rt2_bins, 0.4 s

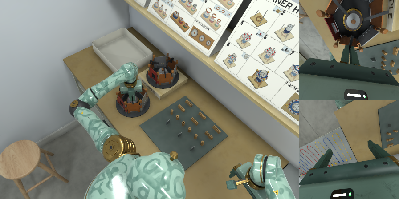R 402 -89 323, 0 0 -100, 0 100 0, 110. L 264 581 139, -1 -4 -100, 94 -33 0, 5. Base. Camera 21 -150 1169, 25 53 -81, 90 -45 -1

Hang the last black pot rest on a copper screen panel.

0 128 128 128 128 128 128 0 128 129 120 128 128 128 255 128 128 128
